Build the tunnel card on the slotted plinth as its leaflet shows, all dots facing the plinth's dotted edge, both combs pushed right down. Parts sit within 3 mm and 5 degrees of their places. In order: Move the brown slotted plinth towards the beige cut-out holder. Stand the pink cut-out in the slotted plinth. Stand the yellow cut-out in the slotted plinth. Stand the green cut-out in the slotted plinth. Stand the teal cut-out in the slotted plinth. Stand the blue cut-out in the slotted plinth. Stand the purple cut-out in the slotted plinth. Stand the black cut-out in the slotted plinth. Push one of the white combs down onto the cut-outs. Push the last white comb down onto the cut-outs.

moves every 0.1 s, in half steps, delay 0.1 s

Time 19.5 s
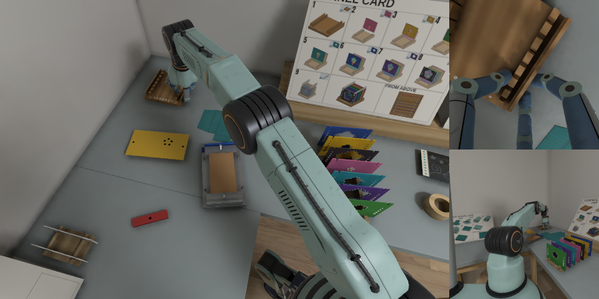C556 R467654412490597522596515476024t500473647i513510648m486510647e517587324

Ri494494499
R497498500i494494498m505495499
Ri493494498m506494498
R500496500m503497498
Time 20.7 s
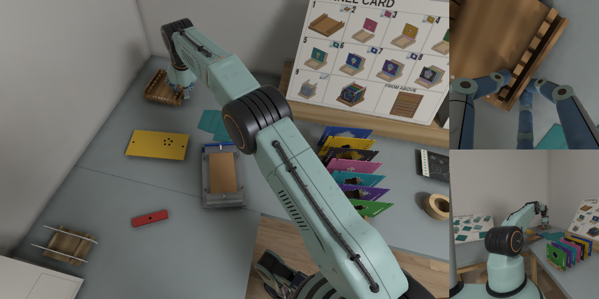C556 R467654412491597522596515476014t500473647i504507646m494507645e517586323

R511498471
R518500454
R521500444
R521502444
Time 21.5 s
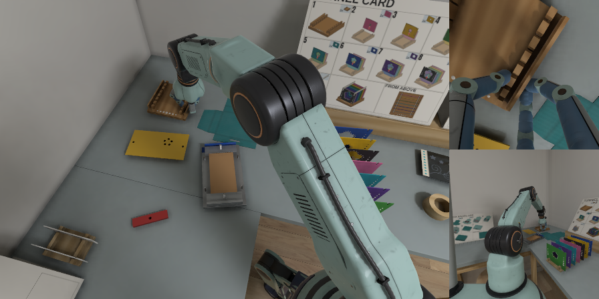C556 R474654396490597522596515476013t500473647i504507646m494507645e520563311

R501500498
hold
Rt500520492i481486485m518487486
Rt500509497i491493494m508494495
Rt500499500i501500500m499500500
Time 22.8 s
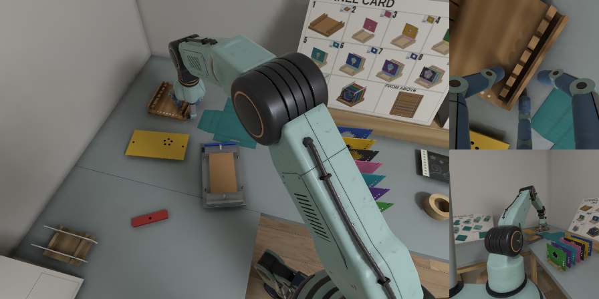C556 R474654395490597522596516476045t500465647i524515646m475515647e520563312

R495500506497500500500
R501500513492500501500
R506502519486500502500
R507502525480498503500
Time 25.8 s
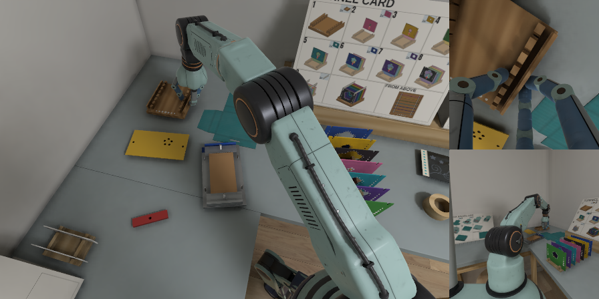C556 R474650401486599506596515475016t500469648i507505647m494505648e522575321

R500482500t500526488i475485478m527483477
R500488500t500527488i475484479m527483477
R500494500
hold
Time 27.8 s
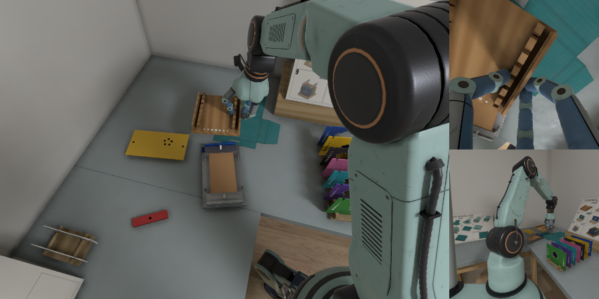C556 R520636369484599505598516490013t500471647i505505646m495506647e543534290

R579498429499490502500
R576500429500492500500
R574500428498492499500
R574498428498490499500
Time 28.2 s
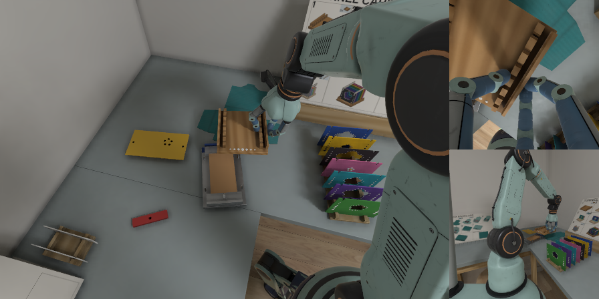C556 R536636353483598505598517497013t500471647i505505646m495506647e548527277

R572500428500490500500
R562508434500492500500
R552518441498494499500
R538528458497494500500
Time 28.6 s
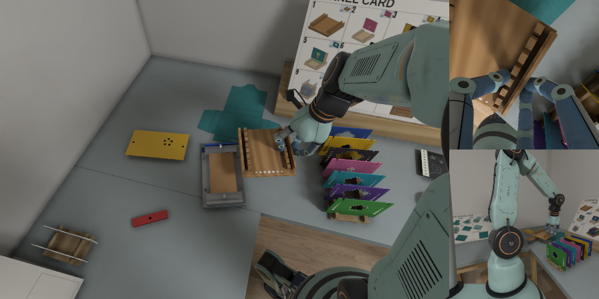C556 R551639337482598504598517504013t500471647i505505646m495506647e550524267

R523532475
R513530489
R505522496
R501510498
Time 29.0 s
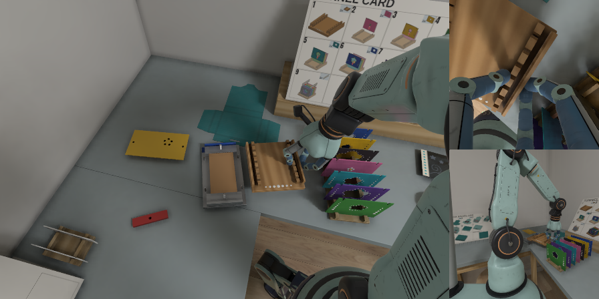C556 R554645334482598503598518505013t500471647i505505646m495506647e551525270

hold
hold
R500506500500500500500
R500514500
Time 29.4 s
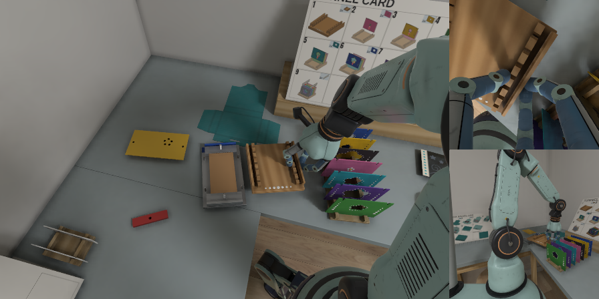C556 R554646334483598503598517505013t500471647i505505646m495506647e551525270

R498522499500500500500
R497526500
R499526502
R502522501
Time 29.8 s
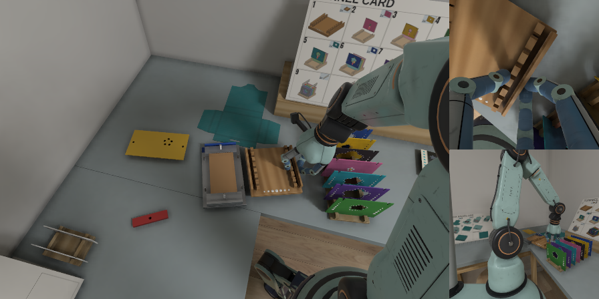C556 R553652334483599503598517505013t500471647i505505646m495506647e551526275

R501516498
R500510500
R500504500
R500502500
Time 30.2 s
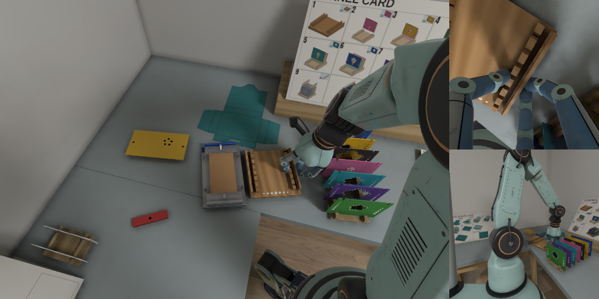C556 R554654334483598503598517505013t500471647i505505646m495506647e551527277

hold
hold
R500498500
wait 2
R500500500
R500500500500500500500t500515495i485490489m517488488
R498502499t500503499i497498498m503498498
Rt500498500i501501500m499501500
Rt500496500i503502500m497502500
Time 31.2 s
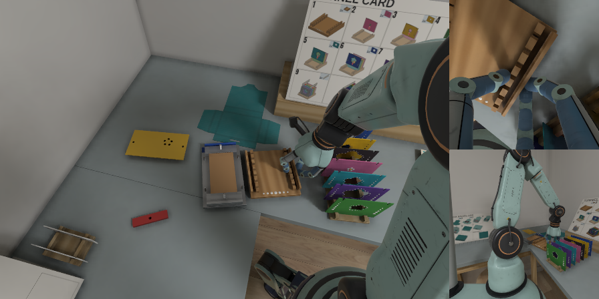C556 R553654334483599503599517505015t500471647i506506647m495506648e551527277

Rt500492500i509505500m491504500
Rt500488500i518509500m481509499
Rt500494500i517508500m480508499
Rt500502500i512505500m487505499
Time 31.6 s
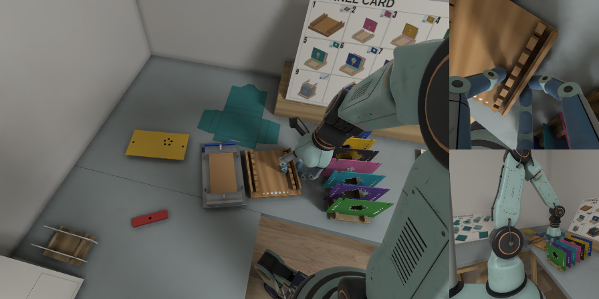C556 R553654334483598503598517505044t500460647i520514647m480513647e551527277

Rt500508500
Rt500509500i502500500
hold
hold
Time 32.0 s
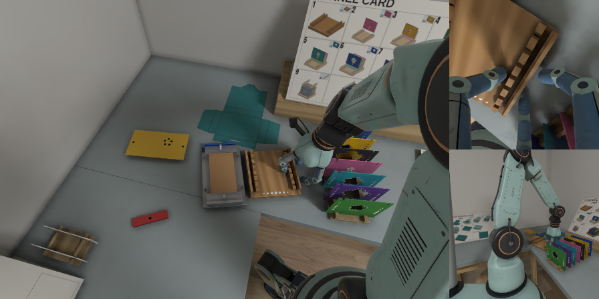C556 R553654334483598503598517505045t500468647i526515647m474515646e551527277

hold
R498498499
R498494499
R497488500
R497480500
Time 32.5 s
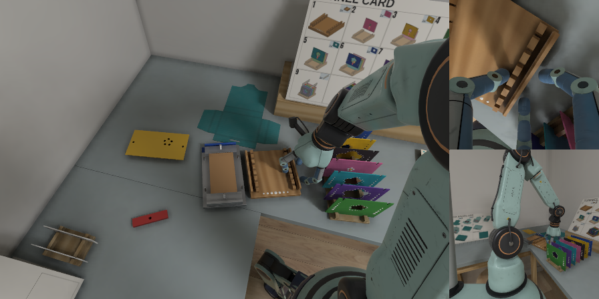C556 R553653334483599503598517505044t500470647i526515647m474515646e551527276

R498470499
R500464500
R497464500
R497472500
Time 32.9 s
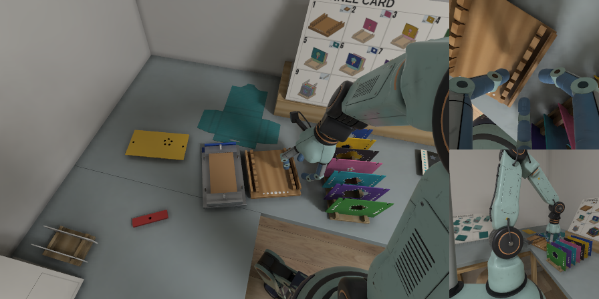C556 R553646334483598503598517505044t500470647i526515647m474515646e550525270

R500486500
hold
hold
R500478503501496498500t500504500i497498500m502498500
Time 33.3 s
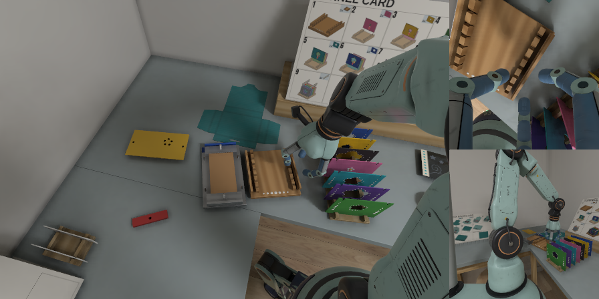C556 R553644334483599503598517505044t500470647i526515647m474515646e550525268

R501454506501486498500t500513500i489494500m510494500
R505444514500466497500
R508448523499450494500t500506500i495497500m509495500
R506458529500442493500t500503500i496498500
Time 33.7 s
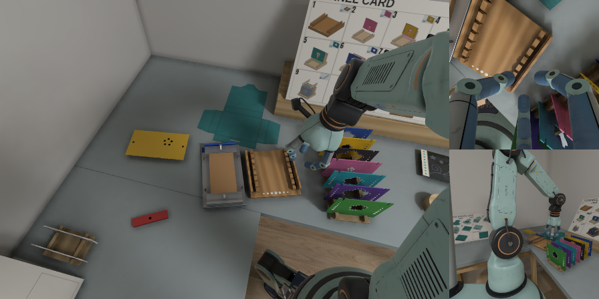C556 R553634336484599501596515522024t500481647i517510647m482510647e550524265

R507470527500440493500t500504498i496497498m503499498
R508482526499440494500t500508497i491495496m506497497
R507488527501440496500t500501500i499499500m500500501
R507490527504440495500t500498501i502501501
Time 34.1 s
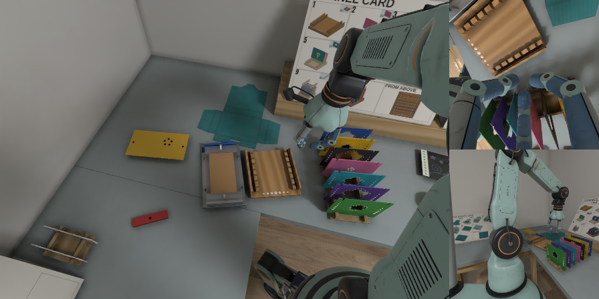C556 R555628343491599495573510567011t500487645i511506645m487508645e551525270

R507492525505440494500m498501502
R507494525505440494500
R508496526504442495500
R508498526505440496500
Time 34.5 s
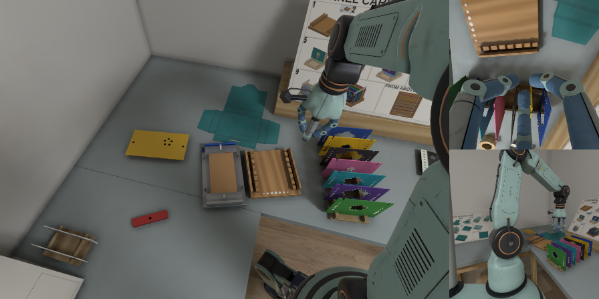C556 R557627348497600495537506593018t500483646i514508646m485509647e551526274

R507498525505440496500
R508500523505442496500
R508500523506446499500
R506500519504456501500
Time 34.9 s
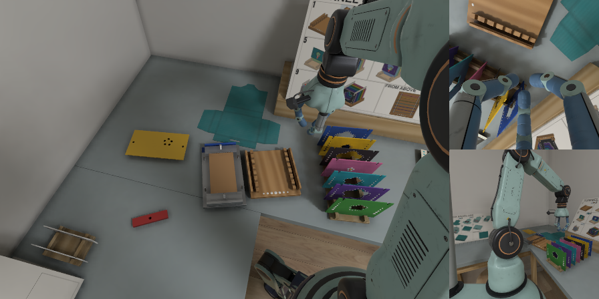C556 R559626354500600498494502600018t500483646i515508646m485509647e551527277

R503500512503470500500
R503500507503486500500
hold
R500500500500500500500
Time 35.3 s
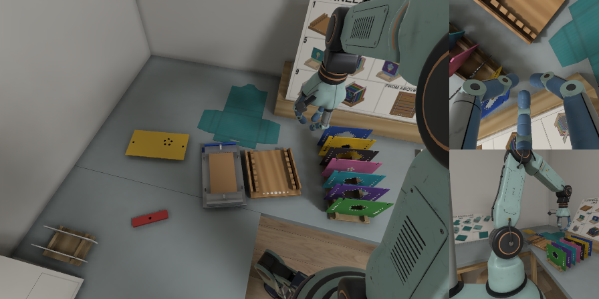C556 R560626356500600500480500598018t500483646i515508646m485509647e551527277

hold
B500500499
B498504490
B494510474
B491516457
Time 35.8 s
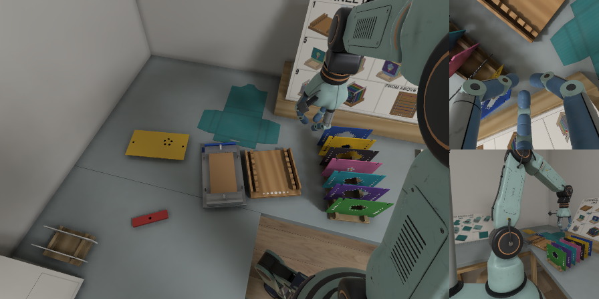C556 R565627353500600500485500599018t500483646i515508646m485509647e552527276

B488521445
B487524438
B487524437
R498500499 B488521442
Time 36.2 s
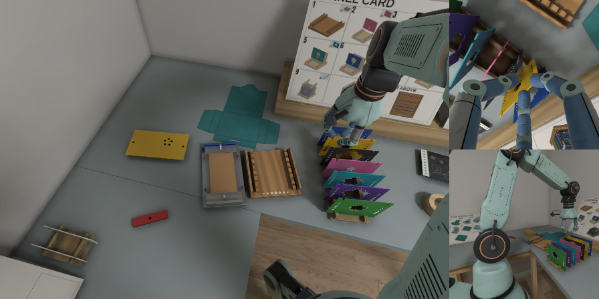C556 R579626339500600500502500600018t500483646i515508646m485509647e554527265

B491517453
B494512468
B497505486
hold
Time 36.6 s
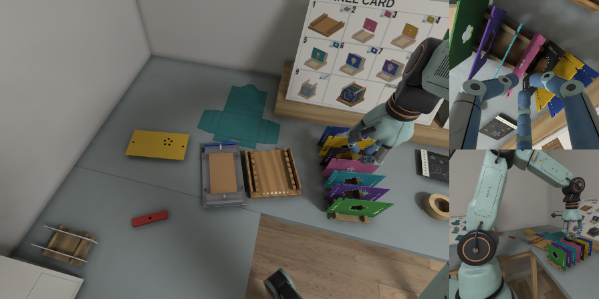C556 R587626330500600500512500599018t500483646i515508646m485509647e554527259

hold
hold
hold
hold
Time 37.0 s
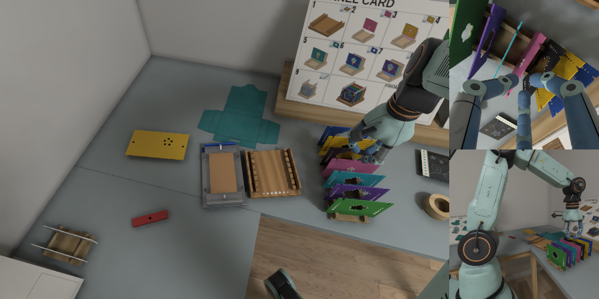C556 R587626331500600500512500599018t500483646i515508646m485509647e554527259

hold
R498512499
R497526500
R497532500
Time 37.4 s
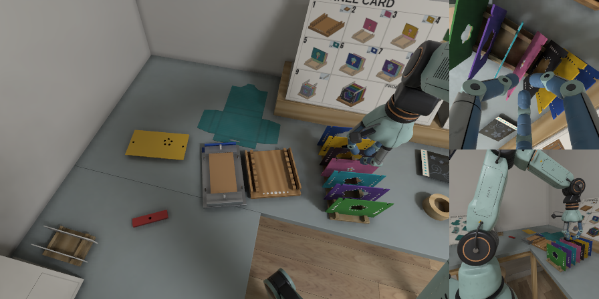C556 R587630331500600500512500599018t500483646i515508646m485509647e555527260

R498532499
R500524500
R500516500
R500508500
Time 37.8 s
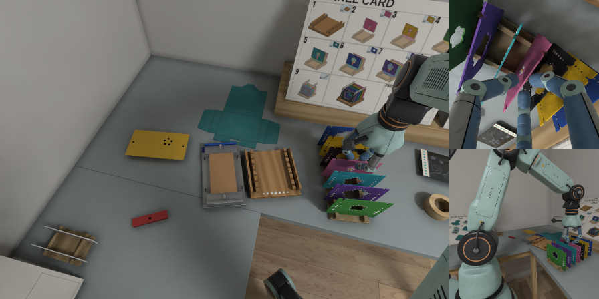C556 R587635331500600500512500599018t500483646i515508646m485509647e555528262

hold
hold
Rt500505500i496498500m505497500
hold
Rt500505500i496498500m505497500
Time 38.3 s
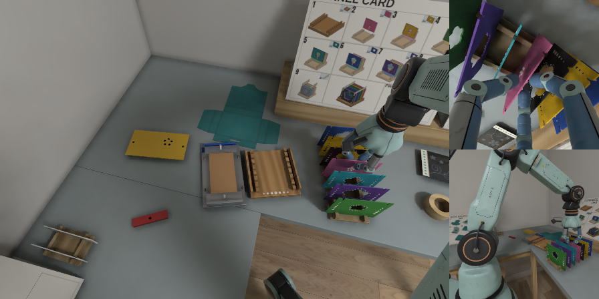C556 R587635331500600500512500599012t500487646i512507647m488507647e555528262

Rt500505500i496497500m505497499
Rt500505500i496497500m505497499
Rt500503500i496497500m503498500
Rt500499500i495497500m500499500
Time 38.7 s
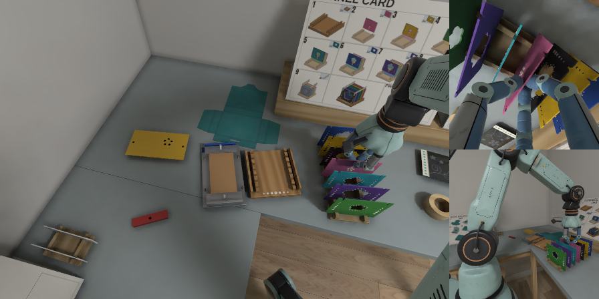C556 R587635331500600500512500599004t500490647i509505647m492505647e555528262

R500498500i494497499
R500492500t500505498i496497497m505496497
R500480500t500510496i493496495m510494495
R500466500t500511495i493495494m511494494
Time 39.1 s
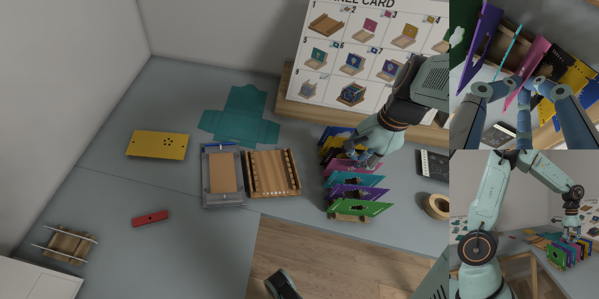C556 R587632330500600500512500599001t500491647i506505647m493505647e555528261

R493442503
R485424507500498500500t500508496
R467420511500496500500
R447426519500494500500
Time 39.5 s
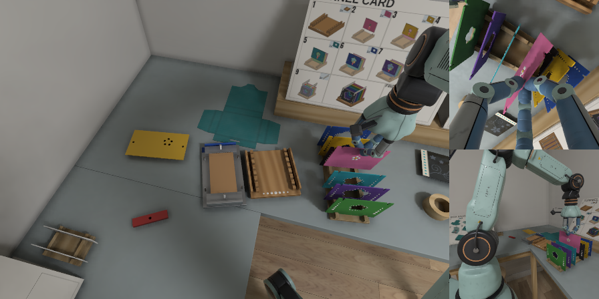C556 R581616332500600500510500600000t500491647i506505646m494505647e553526256

R428442527500492500500
R416460531499492502500
R408476535499490502500
R405490535500490500500
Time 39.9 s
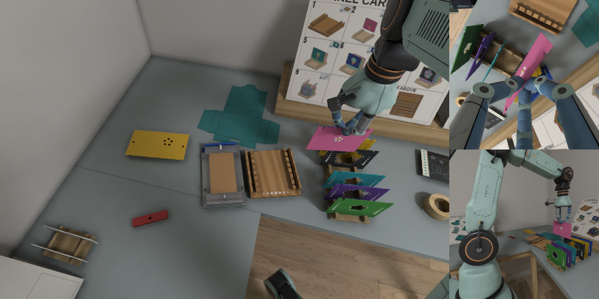C556 R565608338500600500504500600000t500491647i506505646m494505647e550526255

R405500535500490500500m508493494
R407506534500490503500
R409522533500492503500
R416542531500492503500
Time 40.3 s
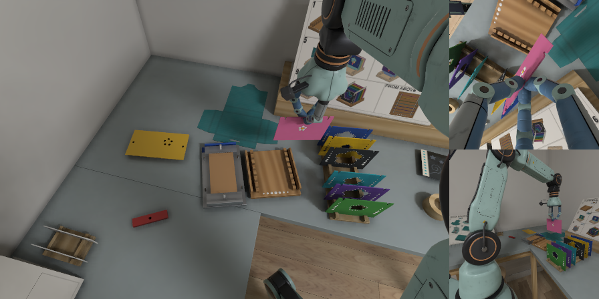C556 R545610346501600500497500600000t500491647i506505646m494504646e547528261

R436566523500494503500
R459578515502496501500m509494495
R480566508
R493546503
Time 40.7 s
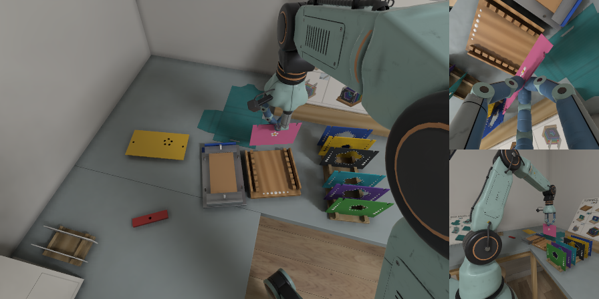C556 R535625349501600500493500600000t500491647i506505646m494505646e544532268

R500524500
hold
hold
hold
R500502497500498500500
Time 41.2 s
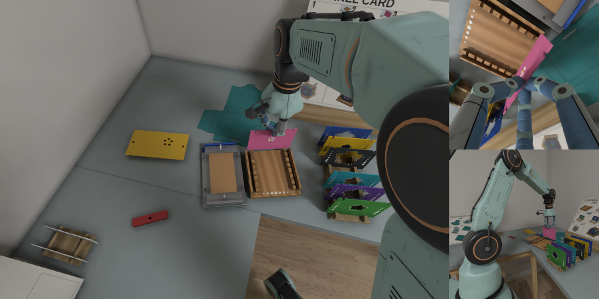C556 R535627349500600500493500600000t500491647i506505646m494505646e544533269

R501506496
R502508494500500497500
R501510496
R500510497
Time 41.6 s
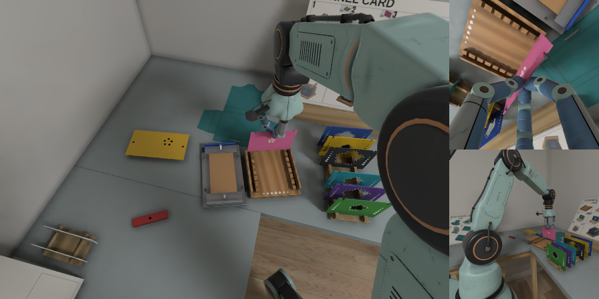C556 R535628348501600500493500600000t500491647i506505646m494505646e544532269

R500512497
R500512500
R499512502
R500510503
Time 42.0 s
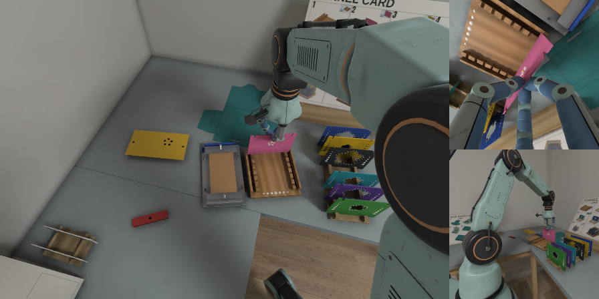C556 R535631348502600500493500600000t500491647i506505646m494505646e544533270

R499512502
R499516502
R497514500
Rt500508496i492494495
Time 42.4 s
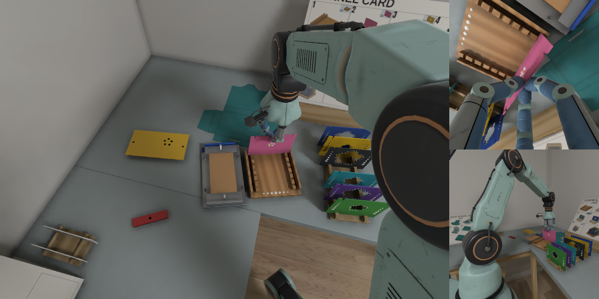C556 R535633349502600500493500600000t500491647i506505646m494505646e543534271

R500500500
hold
hold
Rt500504498i496497497m504497497
R500500497t500499500i499500500m501500500
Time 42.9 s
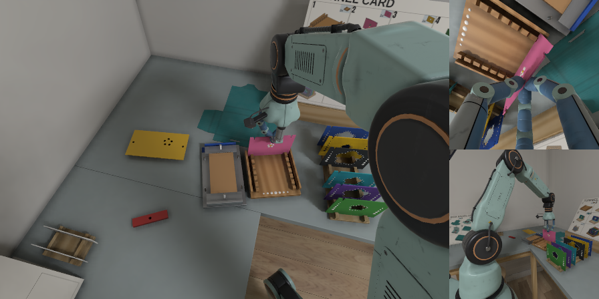C556 R535633349502600500493500600000t500491647i506505646m494505646e543534271

Rt500498500i502501500m498501500
R500496500t500496500i503502500m497502500
R500490500
R500484500t500498500m498501500
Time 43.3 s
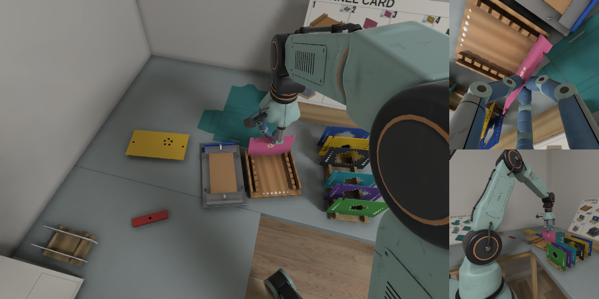C556 R535632348501600500493500600008t500487647i509507646m491507647e543533270

R501478498i502500500m498501500
R506474499m498500500
R529476501500502500500
R557480499500506500500
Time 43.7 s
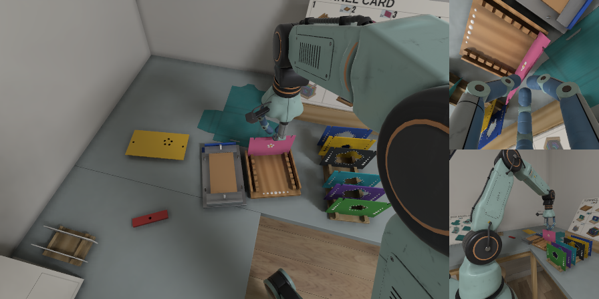C556 R539627348501600500494500600010t500487647i510507646m489507647e544532268

R582488500500508500500
R593494501500510500500
R600498501500510500500i501500501
R599498500500510500500
